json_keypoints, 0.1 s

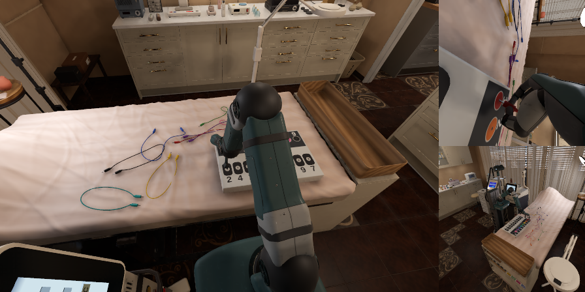R 661 -7 69, 52 -51 -69, 70 71 0, 2, tips 18 33 107, 19 53 109, 7 46 62. Base. Head -12 49. Camera 16 156 798, 64 -14 -75, -21 -98 0
{"arm": {"points": [598.8, 54.2, 151.8, 653.1, -14.6, 69.2, 668.3, 0.7, 69.2], "thumb": [18.2, 32.8, 107.3], "index": [18.7, 53.2, 109.2], "middle": [6.7, 45.5, 62.1]}, "base": [0.0, 0.0, 0.000], "head": [-0.214, 0.854]}

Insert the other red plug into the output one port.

{"arm": {"points": [590.7, 58.6, 149.3, 649.1, -10.0, 69.5, 662.8, 4.6, 69.5], "thumb": [18.3, 36.9, 104.3], "index": [20.7, 43.2, 103.2], "middle": [6.7, 45.5, 62.5]}, "base": [0.2, 0.0, 0.000]}
